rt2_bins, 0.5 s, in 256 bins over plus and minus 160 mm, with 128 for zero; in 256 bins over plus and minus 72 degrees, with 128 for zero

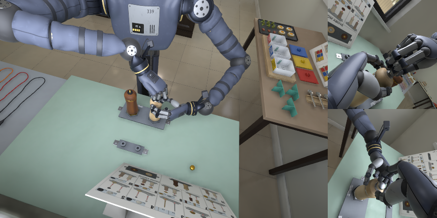R 378 61 186, 0 -1 -100, 49 87 -1, 23, tips 15 28 124, 24 65 125, 6 66 125, -10 40 62, -22 40 55. L 382 66 150, -50 -87 0, -87 50 0, 47, tips 15 -15 124, 24 -76 125, 7 -77 125, -10 -43 56, -22 -42 51. Base. Camera 788 42 711, -55 8 -83, 1 100 9

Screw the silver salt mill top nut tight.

0 129 128 128 128 127 192 193 128 128 128 128 128 128 128 128 128 128 128 131 128 128 129 128 128 128 128 128 128 171 128 128 128 128 128 128 128 128 128 128 128 128 128 128 128 128 128 128
